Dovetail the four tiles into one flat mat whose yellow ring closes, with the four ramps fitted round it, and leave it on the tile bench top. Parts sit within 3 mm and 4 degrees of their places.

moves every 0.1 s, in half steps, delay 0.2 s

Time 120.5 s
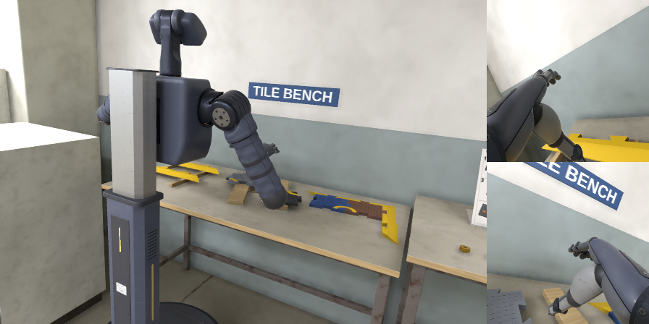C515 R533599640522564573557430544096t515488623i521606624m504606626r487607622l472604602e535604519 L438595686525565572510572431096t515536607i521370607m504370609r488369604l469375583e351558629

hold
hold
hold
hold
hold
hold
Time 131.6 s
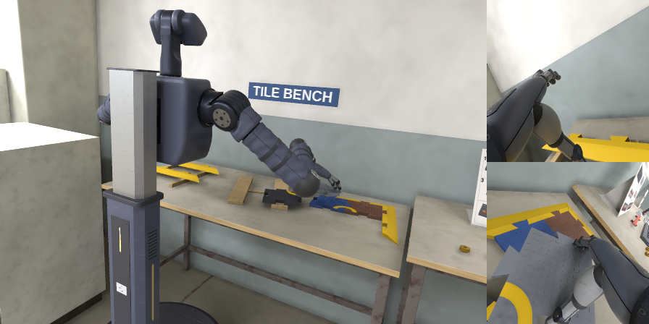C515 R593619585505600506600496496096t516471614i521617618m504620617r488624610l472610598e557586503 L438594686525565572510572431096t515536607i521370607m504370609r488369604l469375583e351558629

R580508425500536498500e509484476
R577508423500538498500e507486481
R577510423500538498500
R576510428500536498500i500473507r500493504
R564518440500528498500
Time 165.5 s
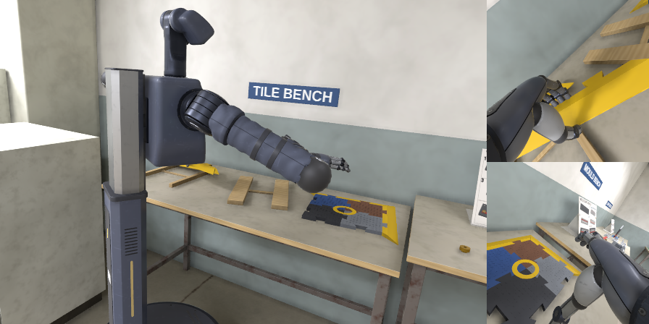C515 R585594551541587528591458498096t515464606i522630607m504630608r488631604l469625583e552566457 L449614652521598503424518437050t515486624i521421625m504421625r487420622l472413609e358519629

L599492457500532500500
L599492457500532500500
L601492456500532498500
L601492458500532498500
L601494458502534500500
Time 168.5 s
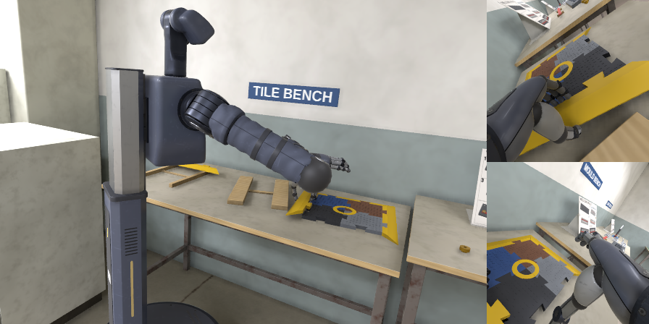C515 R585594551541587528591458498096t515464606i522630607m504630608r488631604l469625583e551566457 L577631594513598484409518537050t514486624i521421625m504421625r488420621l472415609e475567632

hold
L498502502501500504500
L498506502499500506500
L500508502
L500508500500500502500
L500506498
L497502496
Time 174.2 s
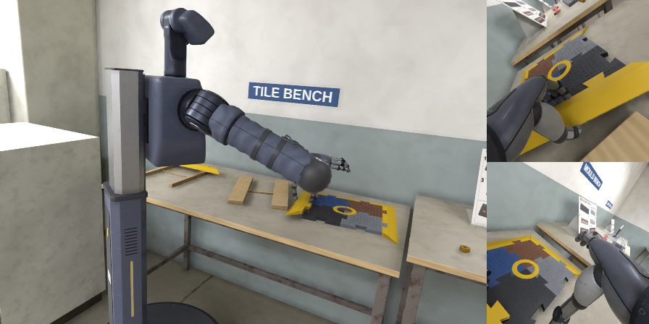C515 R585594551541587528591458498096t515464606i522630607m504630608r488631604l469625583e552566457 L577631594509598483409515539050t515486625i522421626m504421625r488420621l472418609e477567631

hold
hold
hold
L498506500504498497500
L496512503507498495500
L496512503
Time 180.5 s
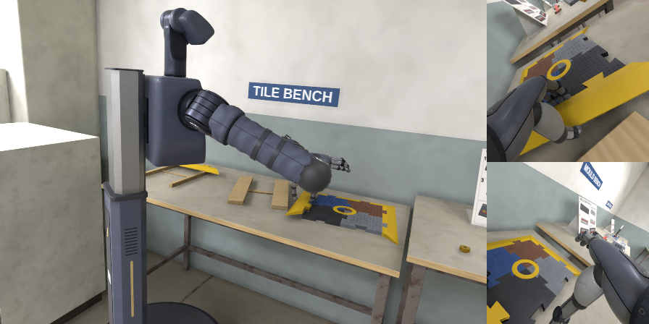C515 R585594551541587528591458498096t515464606i522630607m504630608r488631604l469625583e552566457 L576632594508598481409515537050t514486625i520421625m504421625r487420621l472419609e477568631

hold
hold
hold
L500504498506500497500
L500510498511500494500
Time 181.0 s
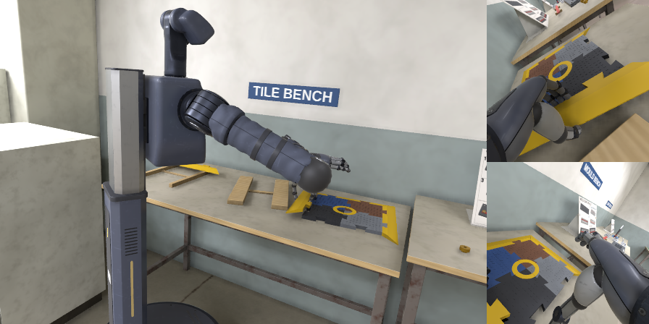C515 R585594551541587528591458498096t515464606i522630607m504630608r488631604l469625583e552566457 L577630594508598481409515538050t514486625i520421625m504421625r487420621l472419609e477567632

L500510498
L498508500
L498506498
L500504498
L499502496
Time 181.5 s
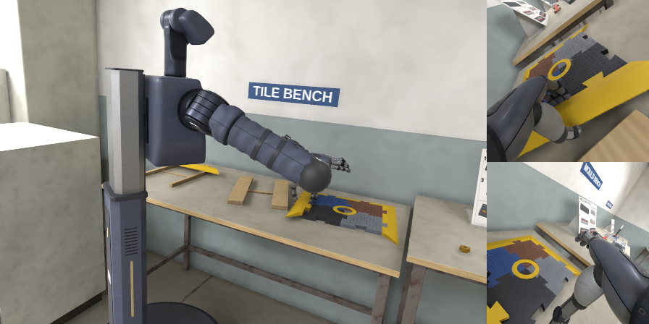C515 R585594551541587528591458498096t515464606i522630607m504630608r488631604l469625583e552566457 L577633594511598486409515538050t514486625i520421625m504421625r487420621l472419609e477567632

L499500496i501511499l500501500
L500502498
L500502500498500500500
L500504502496500503500
hold
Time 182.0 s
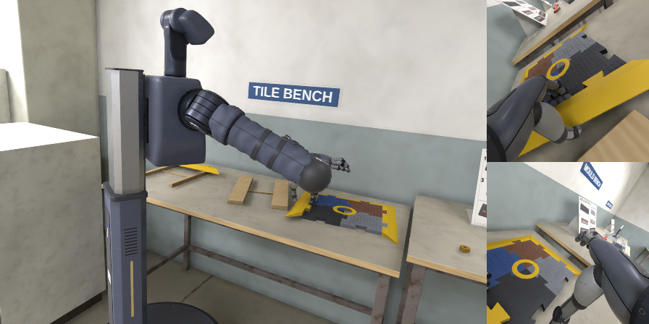C515 R585594551541587528591458498096t515464606i522630607m504630608r488631604l469625583e552566457 L577634594511598486409516538050t514486625i521421625m504421625r488420621l472420609e477568631

L500506502498500500500
L500506502498500500500
L500506502498500502500
L500508500
hold
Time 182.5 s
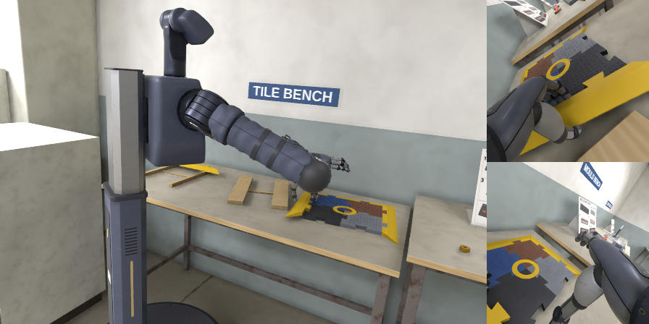C515 R585594551541587528591458498096t515464606i522630607m504630608r488631604l469625583e552566457 L577634594510598483409516538050t514486625i521421625m504421625r488420621l472420609e477569631

hold
L498508502
hold
L500508502498500502500t502477495l500501500
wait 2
L498502500
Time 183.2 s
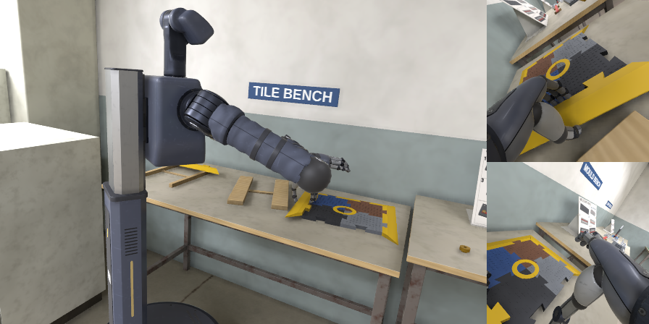C515 R585594551541587528591458498096t515464606i522630607m504630608r488631604l469625583e552566457 L577634594510598482409516538050t515486624i522421625m504421625r488420621l472421609e477569630

L498496500
L500492500
L500490500
L500488500e503486506
L498486500
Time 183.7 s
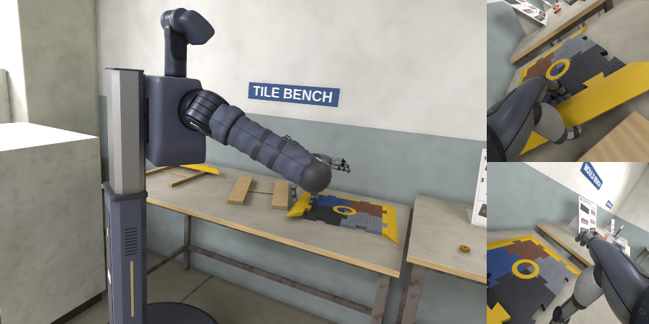C515 R585594551541587528591458498096t515464606i522630607m504630608r488631604l469625583e552566457 L577633594509598482409515538050t515486624i521421626m504421625r488420621l472421609e477569631

L500484500
L500486498
L500490500
L500494500
hold
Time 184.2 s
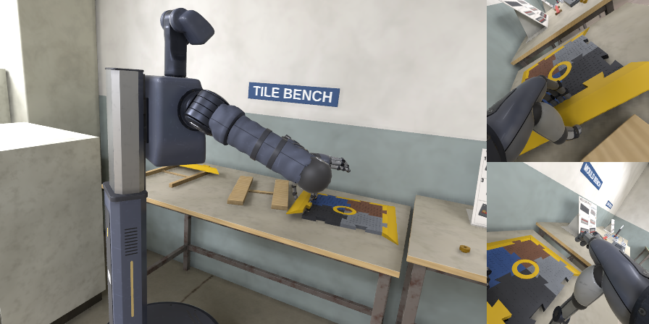C515 R585594551541587528591458498096t515464606i522630607m504630608r488631604l469625583e552566457 L577630594509598482409515538050t515486624i521421626m504421625r488420621l472421609e477566632

hold
L498504502496500501500
L498510502492500499500
L498512502
L500508500
L500506500500500500500
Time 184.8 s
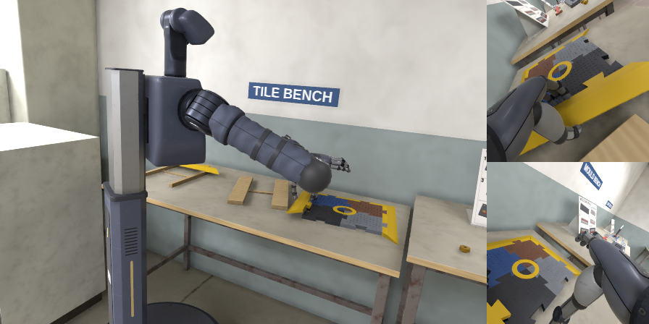C515 R585594551541587528591458498096t515464606i522630607m504630608r488631604l469625583e552566457 L576631594509597479409516537050t515486624i521421626m504421625r488420621l472421609e476567632

L500506500
L500502502
L501500504
L501502504502500500500
L500502500
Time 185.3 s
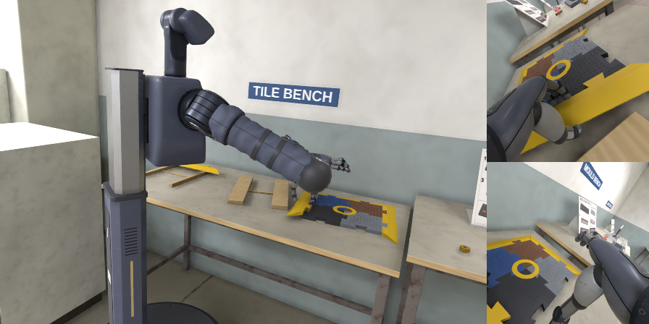C515 R585594551541587528591458498096t515464606i522630607m504630608r488631604l469625583e552566457 L577633594509597478409516537050t515486624i521421626m504421625r488420621l472421609e477569630

L500502498502500500500
L499504496504500497500
hold
L499504496502500500500
L500504498
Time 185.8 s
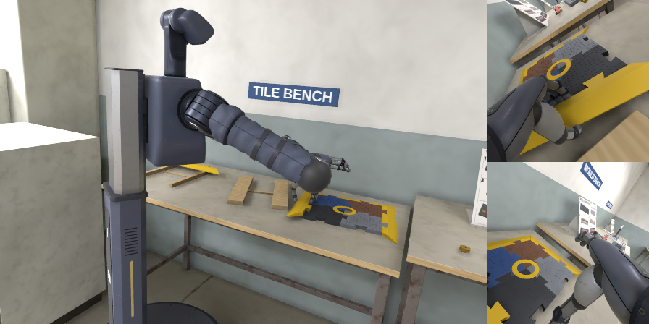C515 R585594551541587528591458498096t515464606i522630607m504630608r488631604l469625583e552566457 L577634594510598480409517537050t515486624i521421626m504421625r488420621l472421609e477569630

L500506500502500500500
hold
L500506498
hold
hold
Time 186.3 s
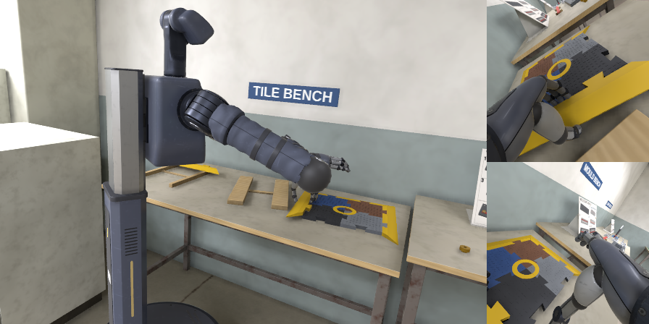C515 R585594551541587528591458498096t515464606i522630607m504630608r488631604l469625583e552566457 L577634594511598482409517537050t515486624i521421626m504421625r488420621l472421609e476569631

L500500500
L500494500
L502492500
L502488500
L500486500
L498486502
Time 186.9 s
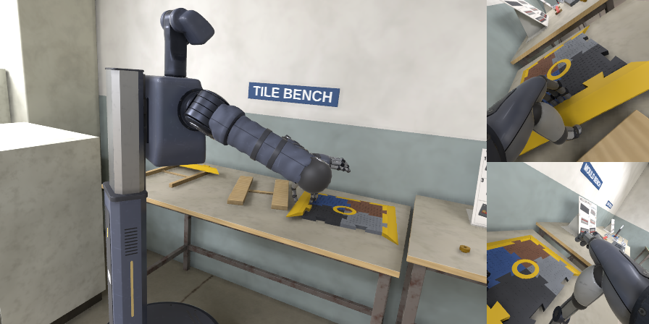C515 R585594551541587528591458498096t515464606i522630607m504630608r488631604l469625583e551566457 L577633594510598482409517538050t515486624i521421626m504421625r488420621l472421609e477568631

L500486500
L500486500
L500490500
hold
Lt500478496i499512498l500501500
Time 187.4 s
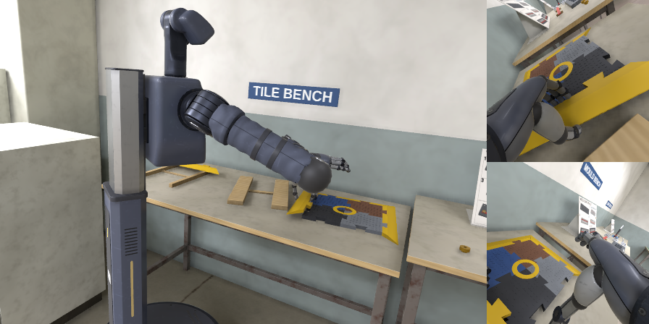C515 R585594551541587528591458498096t515464606i522630607m504630608r488631604l469625583e552566457 L577630594510598482409517538050t515486624i521421626m504421625r488420621l472421609e476567632

hold
L498500500502500500500
L498504500506502499500
L496510501508502499500
L496512499
L498510498
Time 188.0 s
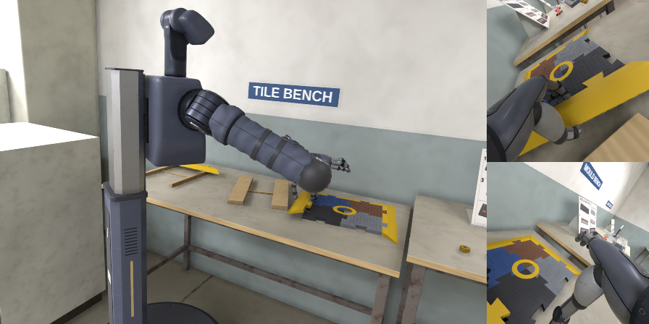C515 R585594551541587528591458498096t515464606i522630607m504630608r488631604l469625583e552566457 L577630595511598484409516538050t515486624i521421625m504421625r488420621l472422609e476566632

L500506498
L500504498
L500502498502500498500
L499500496
L500500498500500500500
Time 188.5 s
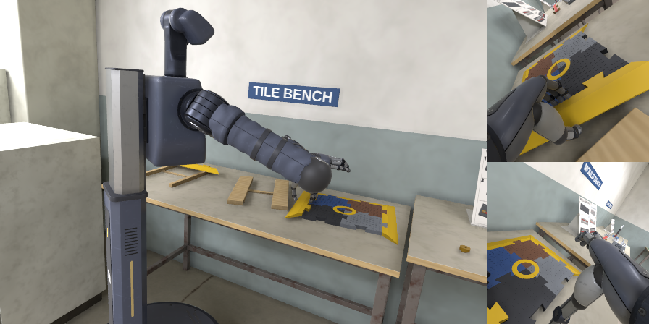C515 R585594551541587528591458498096t515464606i522630607m504630608r488631604l469625583e552566457 L577633594511598486409516539050t515486624i521421625m504421625r488420621l472422609e477567632

L502502500496500503500
hold
L500504502496500501500
hold
L502504502498500502500
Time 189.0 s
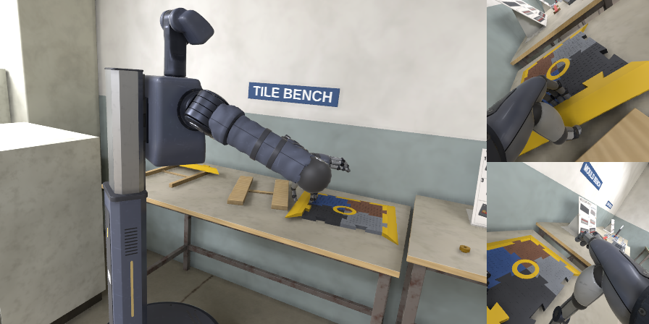C515 R585594551541587528591458498096t515464606i522630607m504630608r488631604l469625583e552566457 L577634594510598485409516539050t515486624i521421625m504421625r488420621l472422609e477568631

L502506500498500502500
hold
L500506500
hold
L500508500498500502500
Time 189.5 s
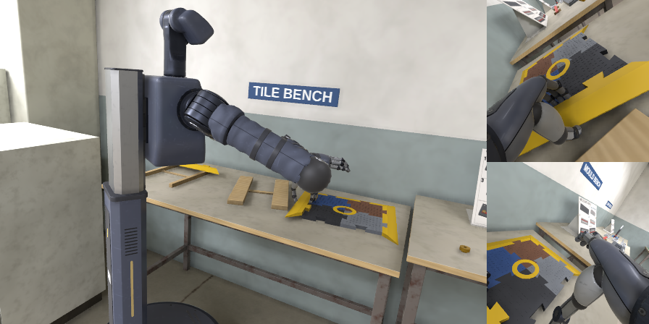C515 R585594551541587528591458498096t515464606i522630607m504630608r488631604l469625583e552566457 L577634594510598483409516538050t515487624i521422625m504422625r488421621l472422609e477569630

hold
hold
L500500500
L500494500
L500492500
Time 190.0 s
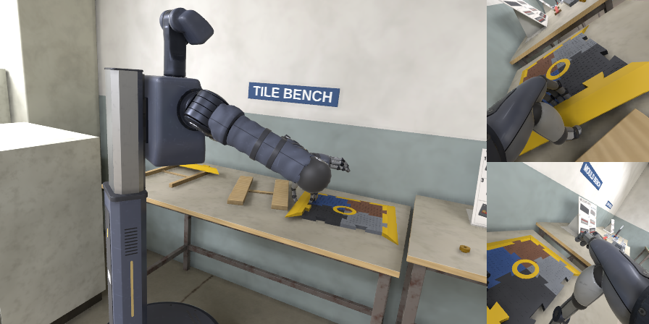C515 R585594551541587528591458498096t515464606i522630607m504630608r488631604l469625583e552566457 L577634594510598482409517538050t515487624i521422625m504422624r488421621l472422609e477569630

L500490500
L500488500e503486506
L500488500
L500484500
L498486500
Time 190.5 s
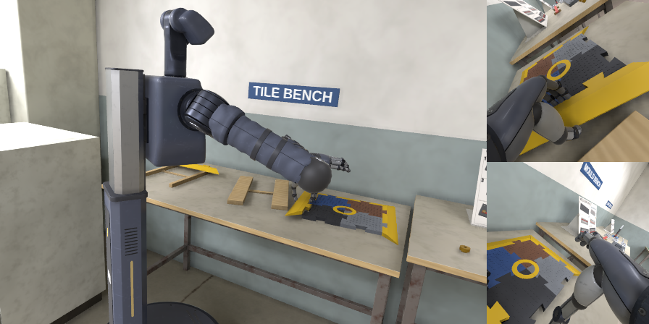C515 R585594551541587528591458498096t515464606i522630607m504630608r488631604l469625583e552566457 L577632594509598482409516538050t515487624i521422625m504421625r488421621l472422609e477568631

L500490500
hold
hold
hold
L498506500
L496516503502498502500
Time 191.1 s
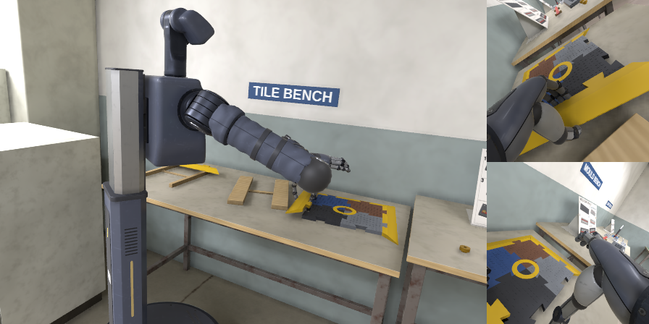C515 R585594551541587528591458498096t515464606i522630607m504630608r488631604l469625583e552566457 L577630594509598482409516538050t515487624i521422625m504421625r488421621l472422609e477566632

L496518503
L498510500500500500500
L500504498
L499502496
hold
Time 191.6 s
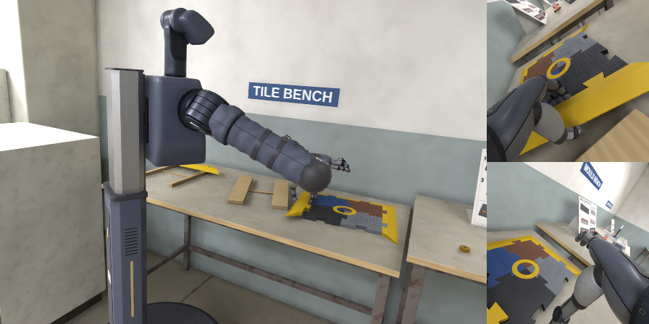C515 R585594551541587528591458498096t515464606i522630607m504630608r488631604l469625583e552566457 L576633595509598483409515538050t515487624i521422625m504421625r488421621l472422609e477567631

L497500496
L500500498
L500500500
L502502502t502477496r500503500l500501500
L503502504
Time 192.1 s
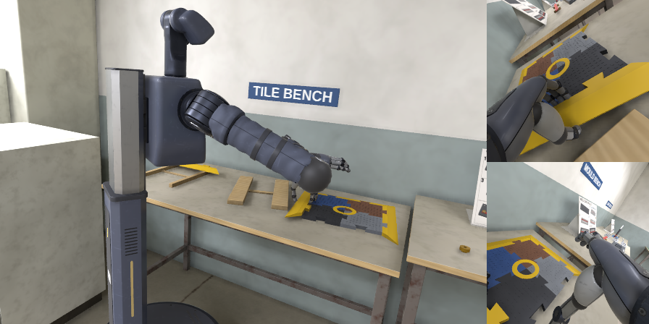C515 R585594551541587528591458498096t515464606i522630607m504630608r488631604l469625583e552566457 L576634594509598483409515538050t514487624i521422625m504421625r488420621l472422609e477568631

L500502502
hold
L498504500
hold
hold
